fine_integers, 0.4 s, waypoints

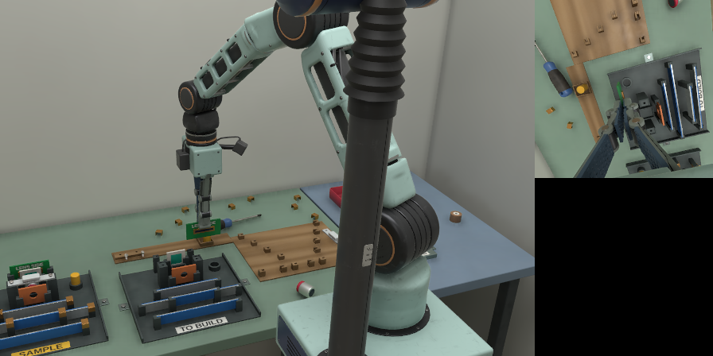R 479 175 128, 0 -1 -100, -100 1 0, 2. Base. Camera -694 529 803, 83 -36 -43, -38 -92 3
47888,17506,12805,22095,-22206,63,248,0,0,0

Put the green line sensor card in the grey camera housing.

49566,23827,11109,22168,-22258,36,2,-23,-7,0
